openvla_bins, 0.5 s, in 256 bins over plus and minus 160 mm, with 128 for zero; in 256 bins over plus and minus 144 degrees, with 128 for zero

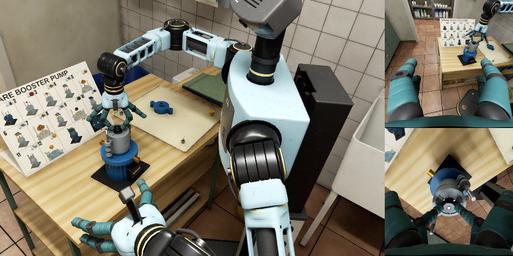R -258 -15 1068, -9 78 62, 97 -6 21, 112, tips 18 -92 116, 19 93 115, -19 18 131, -19 -18 131. L -142 153 575, -59 -14 79, 76 -42 50, 112, tips 19 66 131, 19 -66 131, -19 -66 131, -19 66 131. Base. Camera 1670, 8 -78 -62

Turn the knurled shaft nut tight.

142 134 122 123 172 163 255 128 128 128 128 128 128 128 128 128 128 128 128 128 128 128 128 128 128 255 128 128 128 128 128 128 128 128 128 128 128 128 128 128 128
